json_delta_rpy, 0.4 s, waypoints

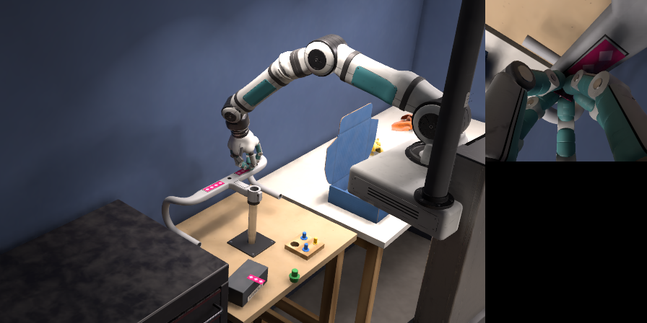R 724 31 229, 4 -34 -94, 98 -18 11, 15, tips 0 -15 145, 8 -2 145, 9 14 145, -9 12 145, -14 -4 146. Base. Camera -636 1321 1251, 65 -60 -47, -66 -75 4

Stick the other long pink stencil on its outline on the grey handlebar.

{"arm": {"position": {"x": 0.8, "y": -5.5, "z": 0.4}, "rotation": {"roll": -0.1, "pitch": -0.1, "yaw": 0.0}, "grip": 0.35, "thumb": {"thumb_x": 0.0, "thumb_y": -17.7, "thumb_z": 1.2}, "index": {"index_x": 26.8, "index_y": -9.5, "index_z": 1.4}, "middle": {"middle_x": 12.0, "middle_y": 15.6, "middle_z": 1.1}, "ring": {"ring_x": -12.5, "ring_y": 18.1, "ring_z": 1.5}, "little": {"little_x": -14.4, "little_y": -4.6, "little_z": -0.2}}, "base": {"forward": 0.1, "left": 0.0, "turn_left": 0.0}}
